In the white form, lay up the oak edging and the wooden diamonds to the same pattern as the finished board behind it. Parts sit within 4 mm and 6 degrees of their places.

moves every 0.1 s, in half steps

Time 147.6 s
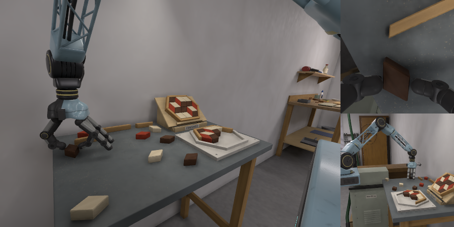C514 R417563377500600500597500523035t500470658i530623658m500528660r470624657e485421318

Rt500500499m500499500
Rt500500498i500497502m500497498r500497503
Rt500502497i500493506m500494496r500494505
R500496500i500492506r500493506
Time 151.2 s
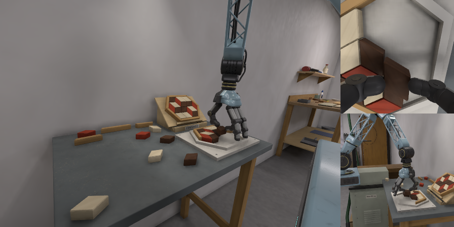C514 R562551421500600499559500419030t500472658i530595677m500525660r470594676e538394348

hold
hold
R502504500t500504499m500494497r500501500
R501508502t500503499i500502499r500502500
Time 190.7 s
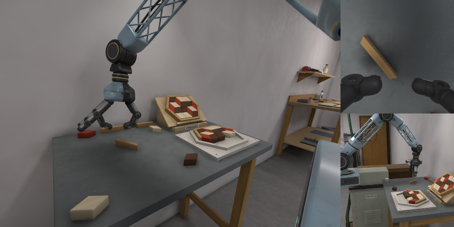C514 R450549394497599487410492458040t500467658i530623659m500530660r470623659e535408365

R461500501487554495500
R458500502487554493500
R458498502487556493500
R458500502485556492500
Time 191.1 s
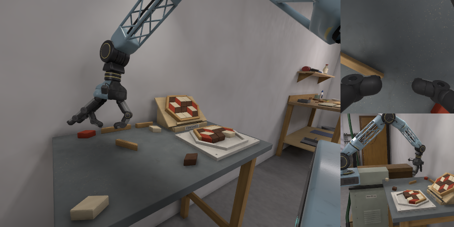C514 R441548394495598479400495500040t500467658i530623659m500530660r470623659e528412366

R460500503486554490500
R460500503486554488500
R459498500486554488500
R458498502484552488500
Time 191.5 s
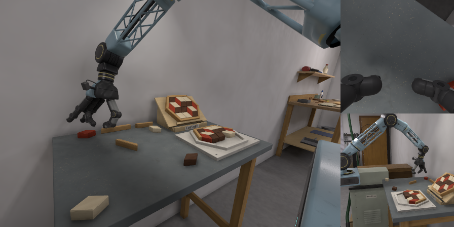C514 R432548395493595471409506541040t500467658i530623659m500530660r470623659e520418366

R460500503485552486500
R461500501485552486500
R467500500489544487500
R473498502490534489500
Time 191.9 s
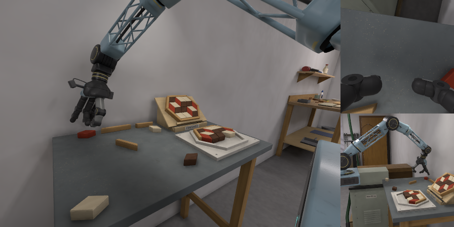C514 R423548395491593464432521570040t500467658i530623659m500530660r470623659e513424366

R483500502493522494500
R490504500497512497500
R496514499498506500500
R498528500
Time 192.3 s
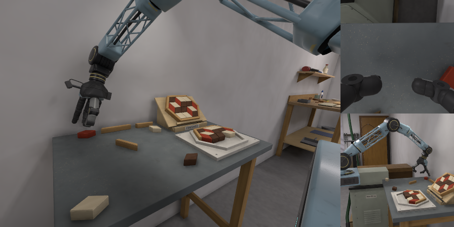C514 R421549395490592462441526577040t500467658i530623659m500530660r470623659e511427367

R500536500500500500500
R500534498
R501520494
R503506488
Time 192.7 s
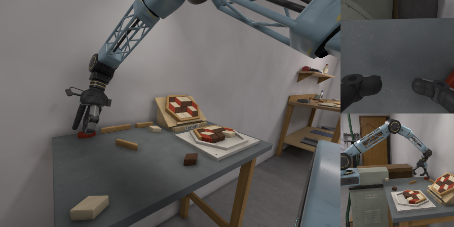C514 R421556394491592462441526577040t500467658i530623659m500530660r470623659e510430368

R504498476
R504498468
R504500464
R504500466
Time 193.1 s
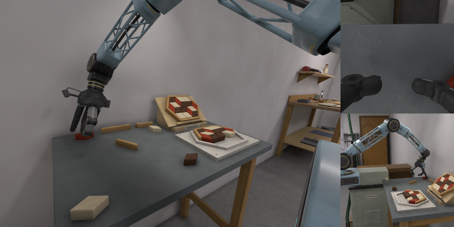C514 R421556388490592462441526577040t500467658i530623659m500530660r470623659e510426366

R504500474
R502498484
R500490500
R500480510
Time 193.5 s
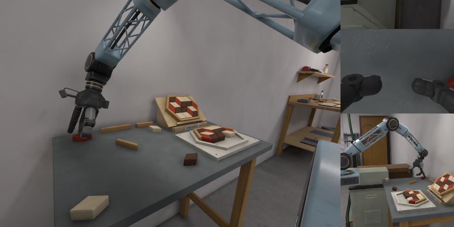C514 R422556384490592462441526577040t500467658i530623659m500530660r470623659e511424364

R500464510
R499454504
R500468500
hold
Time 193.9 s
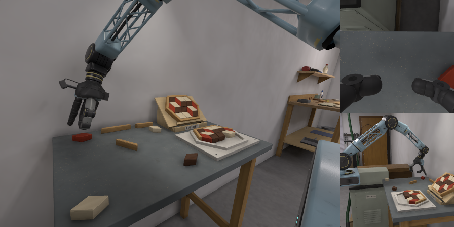C514 R422548386490592462441525577040t500467658i530623659m500530660r470623659e513421363

hold
R500500500
hold
hold
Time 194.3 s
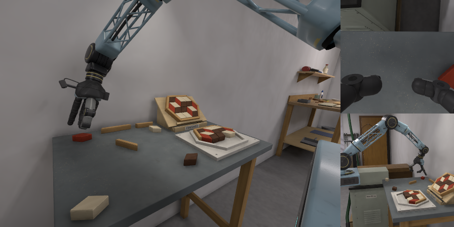C514 R422548386490592462441526577040t500467658i530623659m500530660r470623659e513421363

R500500500500496500500
R500500502501492502500
R497502503504484507500
R497502505506476510500
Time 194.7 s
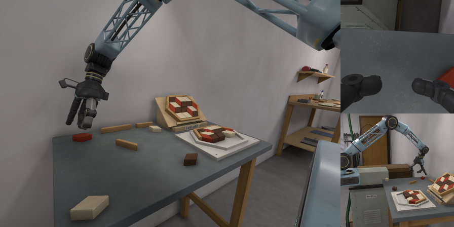C514 R421548386491592463436523573040t500467658i530623659m500530660r470623659e513421363

R496502509510466511500
R495502513511458513500
R491502512513450515500
R490504514514444518500
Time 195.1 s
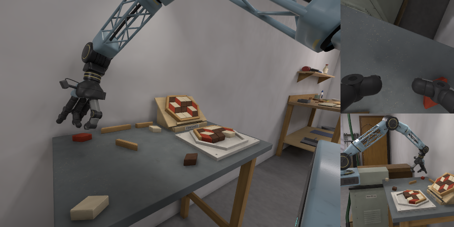C514 R420549389492594467414511551040t500467658i530623659m500530660r470623659e513423365

R490504514514440518500
R492504515515440516500
R492504515515442514500e505510515
R491504512513442513500
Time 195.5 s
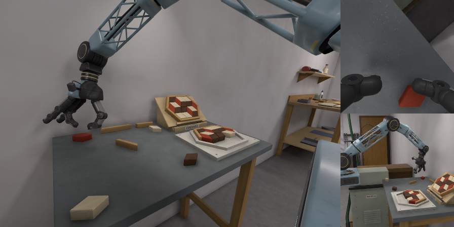C514 R418549392493596473401497513040t500467658i530623659m500530660r470623659e514425368

R490504514514440512500
R492504515514440512500
R491504512512440509500
R492506515512440509500
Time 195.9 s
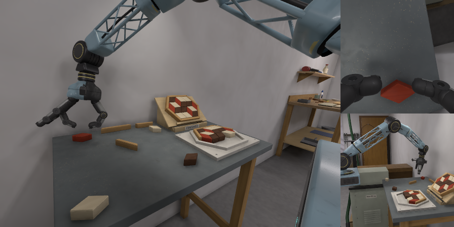C514 R416551395496598481408488462040t500467658i530623659m500530660r470623659e514427370

R490506514512440509500
R490504514513440507500
R492504515513440505500
R493508513511440505500
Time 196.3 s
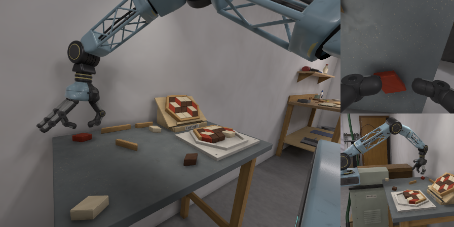C514 R414552399497599488436489424040t500467658i530623659m500530660r470623659e514430372

R493506513511440505500
R492506515512438503500
R491506512510438500500
R491508512510440500500
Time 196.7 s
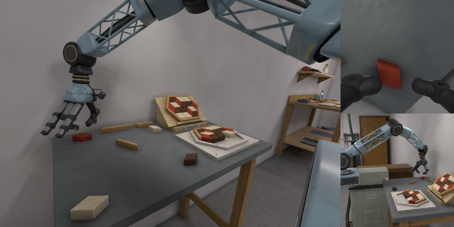C514 R413553402499600495478494402040t500467658i530623659m500530660r470623659e513433374

R491506512508450500500
R496502509506462499500
R497502505504474499500
R500502502504484501500
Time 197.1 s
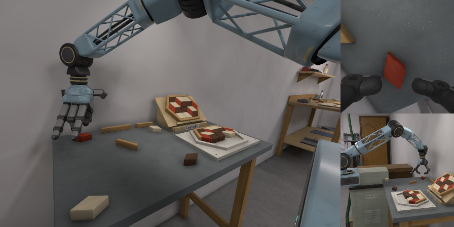C514 R411554404500600499508499400040t500467658i530623659m500530660r470623659e512436375

hold
R500500500
hold
hold
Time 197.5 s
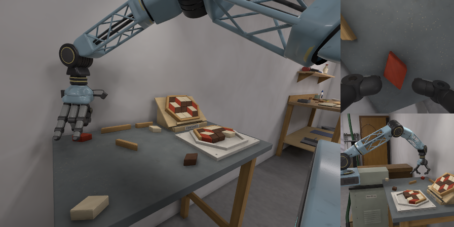C514 R411555404500600500512500401040t500467658i530623659m500530660r470623659e512435375

R498508500500512500500
R496516501500524500500
R495520503500528500500
R497520503500526500500
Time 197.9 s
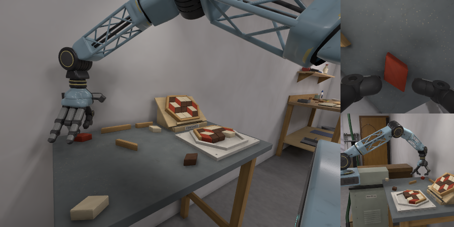C514 R410558404500600500496500400040t500467658i530623659m500530660r470623659e510437374

R498522501500516500500
R498526500
R500522500
R502514500
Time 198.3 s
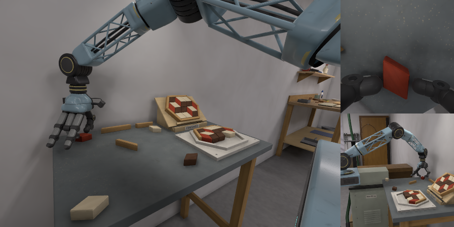C514 R410563404500600500491500400040t500467658i530623659m500530660r470623659e508439375

hold
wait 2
Rt500504500i500502498m500496500r500502498
Rt500508500m500493500
Rt500511500m500490500
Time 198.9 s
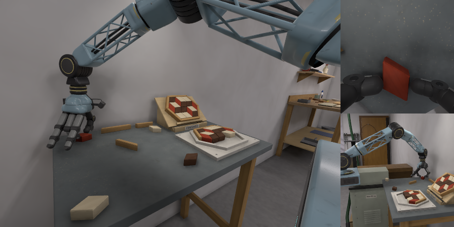C514 R410563404500600500491500400034t500470658i530622659m500527660r470622659e508439375

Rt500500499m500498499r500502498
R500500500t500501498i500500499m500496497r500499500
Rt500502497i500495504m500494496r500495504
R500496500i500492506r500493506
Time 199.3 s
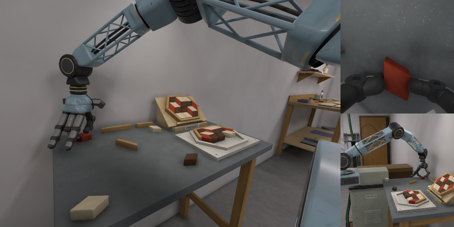C514 R410563404500600500491500400031t500471658i530618663m500525660r470617663e508439375

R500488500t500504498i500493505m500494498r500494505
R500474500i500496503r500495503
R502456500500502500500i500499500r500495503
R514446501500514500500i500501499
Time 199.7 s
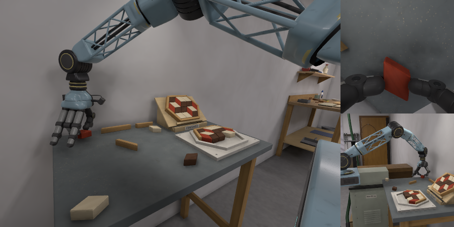C514 R410558404500600500491500400031t500471658i530607671m500525660r470606671e510437374

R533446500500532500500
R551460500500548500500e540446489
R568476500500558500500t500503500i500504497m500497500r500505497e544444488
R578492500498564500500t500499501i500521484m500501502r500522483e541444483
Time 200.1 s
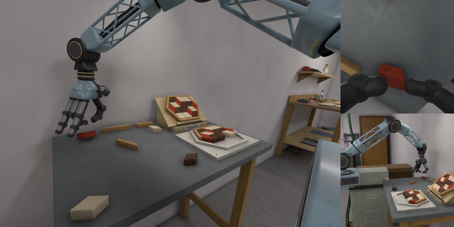C514 R418550405500600501464501407022t500475656i530604673m500520658r470603674e517425371

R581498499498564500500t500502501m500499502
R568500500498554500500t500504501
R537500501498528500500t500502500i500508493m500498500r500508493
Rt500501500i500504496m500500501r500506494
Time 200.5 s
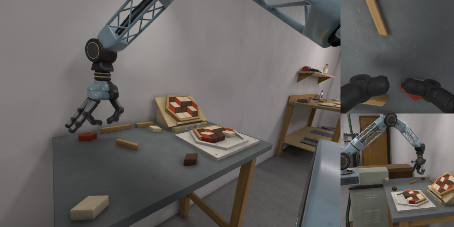C514 R434549405500600500429500430019t500477657i530621660m500519660r470619662e524416367

Rm500499500
R500500500500500500500t500501500i500504496r500503497
R496498499t500498500i500503497m500502499
R488496499t500493500m500509500r500503497
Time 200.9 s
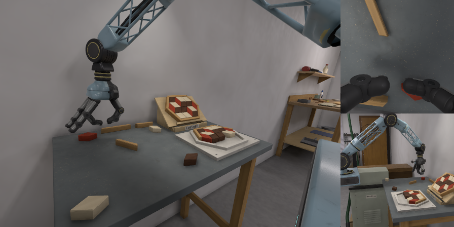C514 R434549405500600500428500431017t500477657i530621661m500518660r470619662e524416367

R476494498t500490501m500512501r500506494
R465494500i500503497m500510501r500507494
R451490500
R440488500i500503497r500503497
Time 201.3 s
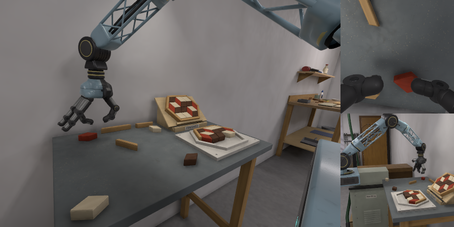C514 R426547405500600500428500431038t500468658i530619662m500530660r470622660e519419367

R443488499t500499500i500506495r500503497
R453490499r500503497
R467492498i500505496r500503497
R480496499i500503497r500505496
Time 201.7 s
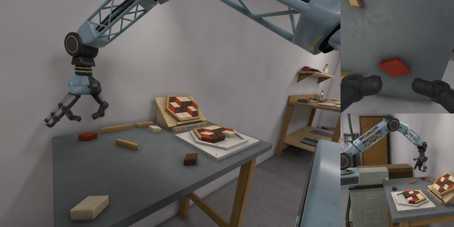C514 R416545404500600500428500431040t500467658i530623658m500530660r470621660e513424366

Rr500503497
Rr500505496
Rr500505496
Rr500504496
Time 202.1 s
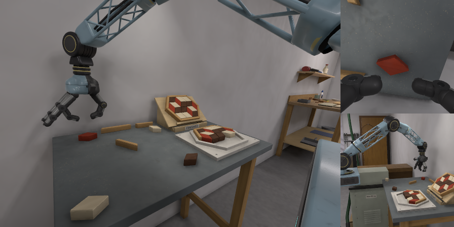C514 R415545404500600500428500431040t500467658i530624657m500530660r470624658e512425366

Rr500501499
R500500500500496500500r500501499
R500502500500492500500r500503497
R500506502500486498500r500503497
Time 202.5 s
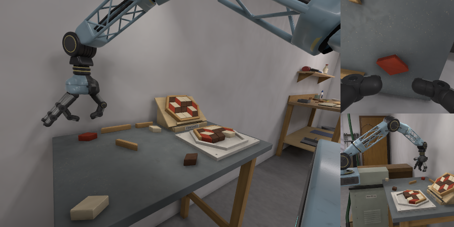C514 R415545404500600500430500429040t500467658i530625657m500530660r470623659e512425366

R501510502500476498500
R501514504500466500500
R501516506500460500500
R501518506500454500500
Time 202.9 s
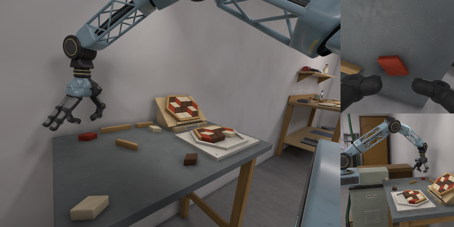C514 R415548405500600500446500416040t500467658i530625657m500530660r470623659e512428369

R501520506500448500500
R501520504500446500500
R501520506500448500500
R499516506500458500500
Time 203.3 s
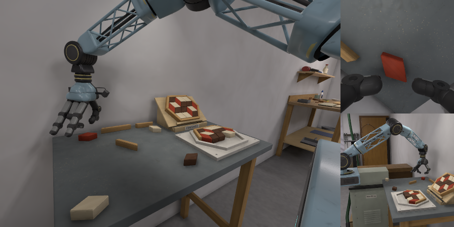C514 R415552406500600500487500401040t500467658i530625657m500530660r470623659e514432374

R501514504500468500500
R500508502500478500500
R500504500500488500500
hold
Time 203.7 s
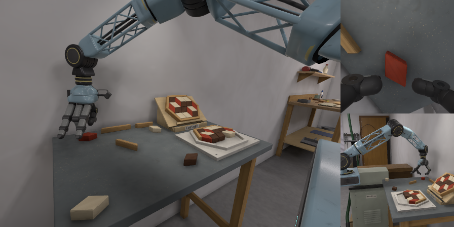C514 R415555407501600500505500400040t500467658i530625657m500530660r470623659e514434376

hold
hold
R501514502500498500500
R501530502
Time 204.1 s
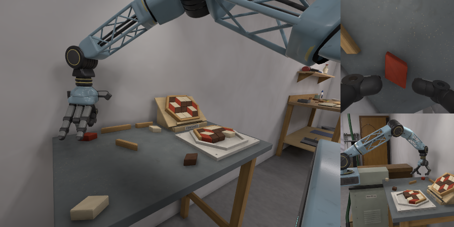C514 R415557407501600500506500400040t500467658i530625657m500530660r470623659e514435376

R500536502
R500530500
R500520500
R500512500
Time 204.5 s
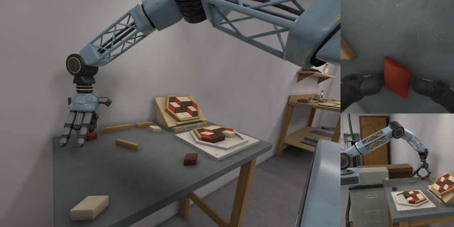C514 R415562407501600500506500400040t500467658i530625657m500530660r470623659e513438377

R500506498
R500502498
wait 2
Rt500504500m500496500r500502498
Rt500508500m500493500
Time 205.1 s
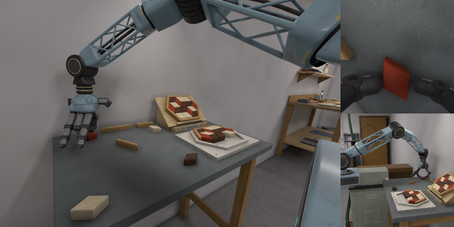C514 R415563407501600500506500400039t500468658i530625657m500530660r470622659e512438377

Rt500511500m500490500
Rt500500499m500498499
Rt500501498i500496504m500496497r500500499
Rt500502497i500493506m500493496r500495504
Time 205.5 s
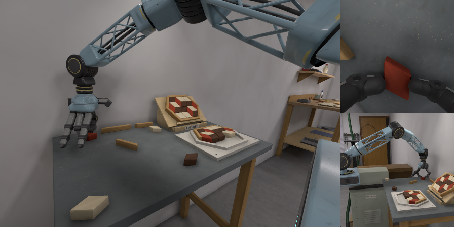C514 R415563407501600500506500400031t500472658i530624657m500525660r470621660e512438377

R500496500i500493506m500495497r500493506
R500488500t500504498i500492506m500494498r500493505
R502474500i500492506r500495503
R504456501501502502500i500492506r500496503
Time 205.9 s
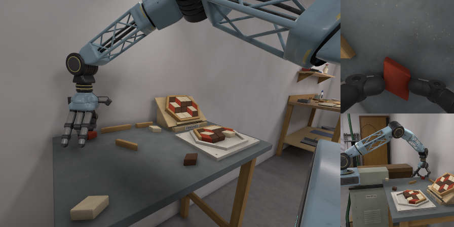C514 R415561407501600500506500400031t500471658i530615665m500525660r470611668e513437377

R512446501501514502500i500492505r500493504
R529448499500532500500i500492505e527458490
R548462499498548500500i500492505r500497502
R564478501498558500500i500492504r500496502
